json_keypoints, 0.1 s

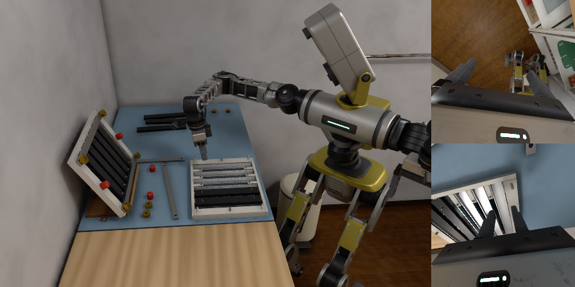R 327 -399 76, -12 12 -98, -70 -72 0, 35. L 300 300 222, 0 0 -100, -7 -100 0, 110. Base. Camera 1129 361 818, -64 -56 -53, -66 75 0
{"right": {"points": [341.6, -414.4, 194.4, 345.7, -379.8, 76.4, 307.7, -419.1, 76.2]}, "left": {"points": [299.4, 300.3, 342.0, 295.5, 235.3, 222.0, 304.2, 365.0, 221.9]}, "base": [0.0, 0.0, 0.000]}

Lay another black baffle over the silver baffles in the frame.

{"right": {"points": [326.5, -466.4, 205.6, 337.6, -432.7, 86.5, 292.9, -479.6, 86.6]}, "left": {"points": [299.5, 300.4, 342.2, 295.5, 235.4, 222.3, 304.2, 365.1, 222.2]}}
